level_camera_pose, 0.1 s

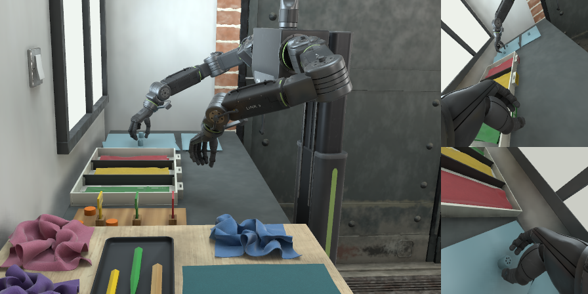R -309 447 1883, -1 100 5, -80 3 -60, 34, tips 12 16 104, 20 63 106, 5 63 105, -8 34 55, -18 33 50. L -24 389 1342, 7 100 5, 56 0 -83, 18, tips 13 -24 104, 17 -55 105, 4 -55 105, -11 -55 102, -23 -56 92. Base. Camera 501, 1 25 97, 100 -3 0
R423612721499600505420503440034t500500500i500500500m500500500r500500500l500500500 L494597586507600505556500417018t500500500i500500500m500500500r500500500l500500500 B500500500

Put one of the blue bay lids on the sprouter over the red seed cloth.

R423615721499600505420503440034i500499500 Li500499500r500501500
